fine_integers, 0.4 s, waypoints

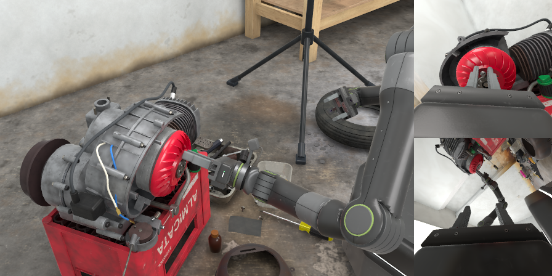R 456 -36 315, -21 95 23, -67 3 -74, 58. L 415 574 443, 85 49 20, 51 -68 -52, 19. Camera -332 1044 1117, 67 -47 -58, -60 -80 -4
45636,-3640,31525,-13405,3339,7844,5829,41513,57378,44341,-16039,319,-16775,1936

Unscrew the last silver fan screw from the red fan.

45636,-3644,31516,-13397,3338,7843,5829,41583,57253,44287,-15812,1054,-16094,836
